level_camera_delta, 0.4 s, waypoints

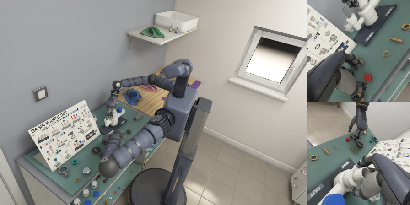R -186 974 1189, 1 100 1, -23 1 -97, 45, tips 14 16 124, 24 78 125, 7 76 125, -10 40 59, -21 40 54. L -156 1057 921, 0 100 0, 61 0 -79, 39, tips 15 -20 124, 24 -74 125, 6 -74 126, -10 -40 66, -21 -39 59. Base. Camera 1131, 8 57 82, 99 -14 0

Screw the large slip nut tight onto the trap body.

R503500499500576501486t504517497i499490498m500492498r500502497l500501497 L500500501500500500501t500500500i501500500m500500500r500500500l501500500 B500500500
